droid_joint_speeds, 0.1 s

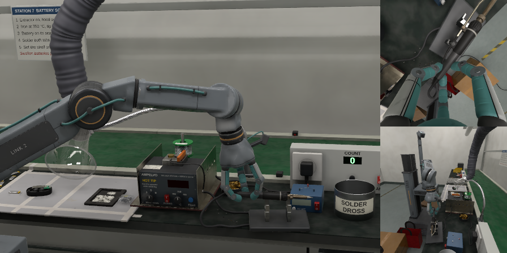R joints 69 56 43 -20 81 73, 328 -659 87, 12 -17 -98, -96 -25 -8, 20, tips 0 -10 148, 18 15 147, -19 9 146. Torso joints 353. Camera -1142 -949 706, 92 27 -28, 26 -96 -5

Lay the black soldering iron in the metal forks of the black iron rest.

[0.00, -0.02, 0.18, 0.08, -0.20, 0.06, 0.96, 0.000, 0.000, 0.000, 0.000, 0.000, 0.000, 0.000, 0.000, 0.000, 0.000]
